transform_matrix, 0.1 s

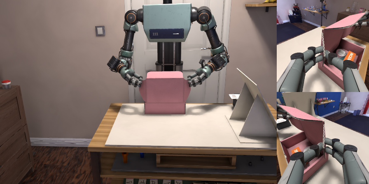R 520 -108 180, 51 77 -38, 84 -55 0, 0, tips 0 -5 144, 12 10 146, -12 10 145. L 492 164 180, 65 -66 -38, -71 -70 -1, 0, tips 0 9 145, 12 -6 145, -12 -5 145. Base. Camera 1880 166 592, -93 -20 -32, -20 98 -3
right matrix: 0.204 0.835 0.511 0.520 0.317 -0.550 0.773 -0.108 0.926 0.004 -0.377 0.180; gripper: 0.000; thumb: 0.000 -0.005 0.144; index: 0.012 0.010 0.146; middle: -0.012 0.010 0.145
left matrix: 0.263 -0.715 0.648 0.492 -0.275 -0.699 -0.660 0.164 0.925 -0.005 -0.381 0.180; gripper: 0.000; thumb: 0.000 0.009 0.145; index: 0.012 -0.006 0.145; middle: -0.012 -0.005 0.145
base: 0.000 0.000 0.000

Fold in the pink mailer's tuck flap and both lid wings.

right matrix: 0.247 0.753 0.610 0.506 0.281 -0.658 0.698 -0.094 0.927 -0.001 -0.374 0.175; thumb: 0.000 0.013 0.133; index: 0.012 -0.008 0.138; middle: -0.012 -0.004 0.139
left matrix: 0.297 -0.609 0.736 0.482 -0.230 -0.793 -0.563 0.147 0.927 -0.002 -0.376 0.176; thumb: 0.000 -0.011 0.133; index: 0.012 0.009 0.139; middle: -0.012 0.011 0.137
